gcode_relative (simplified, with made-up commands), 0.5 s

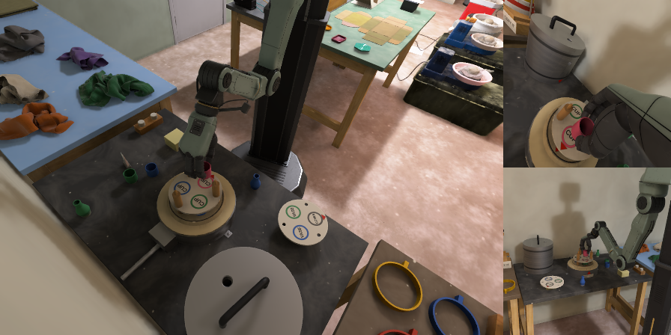R 616 -86 204, -1 0 -100, 100 -9 -1, 35, tips 20 28 148, 31 81 150, 8 82 150, -13 51 68. Base. Camera 1050 161 816, -61 -14 -78, -32 95 8

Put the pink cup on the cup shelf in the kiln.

G91 G1 X0.7 Y0.7 Z-10.6 A0.0 B0.0 C0.0 S20.4
